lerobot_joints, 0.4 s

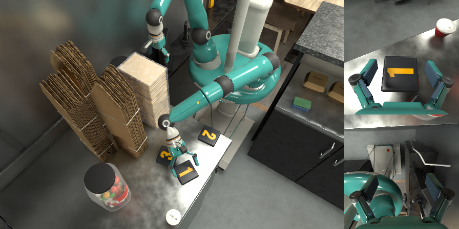R joints -1 -5 119 -22 68 10, 340 -280 191, 0 0 -100, 0 -100 0, 96. L joints -19 78 38 -74 79 -76, 717 151 55, 36 70 -61, 89 -45 0, 96. Torso joints 573. Camera 1017 329 1049, -42 -34 -84, -58 81 -3
{"right_j1.pos": -1.0, "right_j2.pos": -5.3, "right_j3.pos": 119.2, "right_j4.pos": -21.7, "right_j5.pos": 67.9, "right_j6.pos": 9.6, "right_grip.pos": 100, "left_j1.pos": -19.4, "left_j2.pos": 78.2, "left_j3.pos": 37.8, "left_j4.pos": -73.5, "left_j5.pos": 79.0, "left_j6.pos": -75.5, "left_grip.pos": 100, "t1.pos": 573.0}

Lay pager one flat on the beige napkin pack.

{"right_j1.pos": -1.0, "right_j2.pos": -5.2, "right_j3.pos": 119.2, "right_j4.pos": -21.7, "right_j5.pos": 68.0, "right_j6.pos": 9.6, "right_grip.pos": 100, "left_j1.pos": -19.1, "left_j2.pos": 79.0, "left_j3.pos": 38.1, "left_j4.pos": -73.8, "left_j5.pos": 78.5, "left_j6.pos": -74.6, "left_grip.pos": 100, "t1.pos": 573.0}
